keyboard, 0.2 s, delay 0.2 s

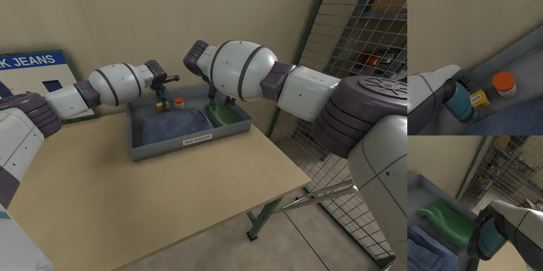R 80 368 632, 1 100 2, 89 -2 45, 50, tips 21 23 153, 30 93 155, 6 94 155. L -239 468 818, 0 100 0, 37 0 -93, 35, tips 21 -30 153, 30 -85 154, 5 -86 154. Base. Head 29 41. Camera 1320, 0 66 75, 100 0 0

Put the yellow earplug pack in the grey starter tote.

L> a1 f4 w1 x15
